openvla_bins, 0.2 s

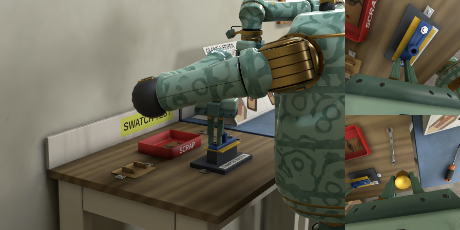R 242 -117 1824, -2 97 24, 55 -19 81, 37. L 117 70 1578, -2 97 25, 96 9 -27, 12. Base. Camera 1387, 1 -97 -24

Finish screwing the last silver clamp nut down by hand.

128 128 128 128 128 128 74 128 128 128 127 127 128 70 128 128 128
